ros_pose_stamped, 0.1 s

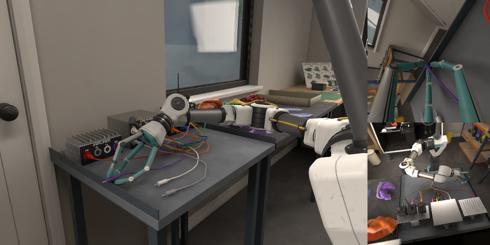R 641 183 31, 0 84 -54, 0 -54 -84, 15, tips 0 -19 199, 9 6 200, -10 6 199. Base. Camera 87 522 357, 64 -72 -26, -75 -66 0
pose: {position: {x: 0.6413, y: 0.1830, z: 0.0315}, orientation: {x: -0.878, y: 0.001, z: 0.001, w: 0.478}}
gripper: {position: 0.0146}
thumb: {thumb_x: 0.0000, thumb_y: -0.0189, thumb_z: 0.1994}
index: {index_x: 0.0095, index_y: 0.0055, index_z: 0.1996}
middle: {middle_x: -0.0097, middle_y: 0.0057, middle_z: 0.1992}
base: {forward: 0.0000, left: 0.0000, turn_left: 0.000}

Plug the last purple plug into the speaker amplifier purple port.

pose: {position: {x: 0.6414, y: 0.1826, z: 0.0305}, orientation: {x: -0.879, y: 0.002, z: 0.001, w: 0.477}}
gripper: {position: 0.0088}
thumb: {thumb_x: 0.0000, thumb_y: -0.0189, thumb_z: 0.2004}
index: {index_x: 0.0055, index_y: 0.0026, index_z: 0.1996}
middle: {middle_x: -0.0066, middle_y: 0.0042, middle_z: 0.1992}
base: {forward: 0.0001, left: 0.0000, turn_left: 0.000}
